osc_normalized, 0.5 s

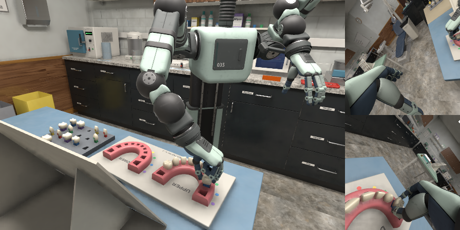R 561 -238 58, 0 2 -100, 53 85 2, 11, tips 13 23 104, 13 55 105, 6 38 52, -8 36 46. L 472 46 230, 0 0 -100, -100 0 0, 81, tips 13 10 103, 18 -89 104, 3 -89 105, -11 -90 102. Base. Camera 933 -408 395, -90 19 -39, 20 98 2

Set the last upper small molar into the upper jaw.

[0.003, 0.004, -0.045, 0.000, 0.000, 0.000, 1.00, 0.000, 0.000, 0.000, 0.000, 0.000, 0.000, 0.000, 0.000, 0.000, 0.000, 0.000, 0.000, 0.000, 0.000, 0.000, 0.000, 0.000, 0.000, -1.00, 0.000, 0.000, 0.000, 0.000, 0.000, 0.000, 0.000, 0.000, 0.000, 0.000, 0.000, 0.000, 0.000, 0.000, 0.000]
